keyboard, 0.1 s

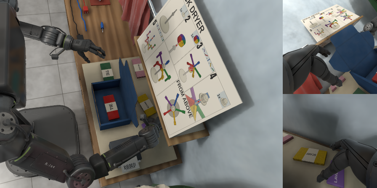R 233 989 336, -24 81 53, 94 6 34, 81, tips 13 -10 103, 20 89 104, 5 89 105, -8 34 56, -18 33 50. L -50 849 547, 69 70 -19, -71 71 5, 81, tips 12 7 104, 20 -86 105, 5 -86 105, -8 -34 55, -18 -32 50. Base. Camera 1056, 17 90 41, 98 -18 0

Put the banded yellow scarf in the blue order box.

R> d1 f5 w12 q3 l2
